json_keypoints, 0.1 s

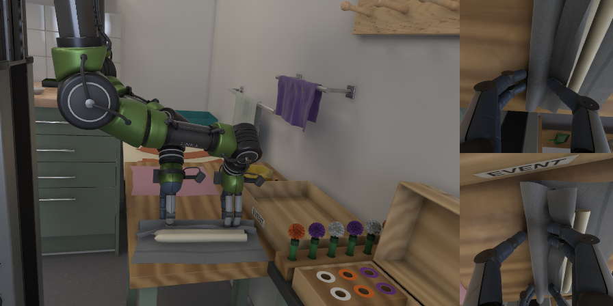R 435 -90 22, -1 -3 -100, 0 -100 3, 33, tips 0 -25 146, 12 24 146, -12 25 147. L 282 -88 27, 0 4 -100, 0 -100 -4, 33, tips 0 26 145, 12 -24 147, -12 -25 147. Camera 199 -919 455, 25 93 -28, 97 -23 10
{"right": {"points": [436.1, -86.5, 141.8, 435.3, -63.7, 21.1, 435.3, -116.3, 22.6], "thumb": [0.0, -25.3, 145.6], "index": [11.5, 24.3, 146.4], "middle": [-11.5, 24.7, 147.2]}, "left": {"points": [282.4, -92.2, 146.6, 282.3, -114.0, 25.7, 282.4, -61.1, 27.7], "thumb": [0.0, 25.7, 145.4], "index": [11.5, -24.1, 146.9], "middle": [-11.5, -24.5, 146.9]}}

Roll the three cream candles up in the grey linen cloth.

{"right": {"points": [436.6, -93.0, 140.2, 435.7, -69.9, 19.5, 435.8, -123.1, 21.0], "thumb": [0.0, -25.4, 145.5], "index": [11.5, 23.9, 146.6], "middle": [-11.5, 25.2, 147.4]}, "left": {"points": [282.6, -97.6, 144.2, 282.6, -119.8, 23.2, 282.6, -66.4, 25.3], "thumb": [0.0, 25.4, 145.5], "index": [11.5, -24.5, 146.8], "middle": [-11.5, -24.2, 146.8]}}
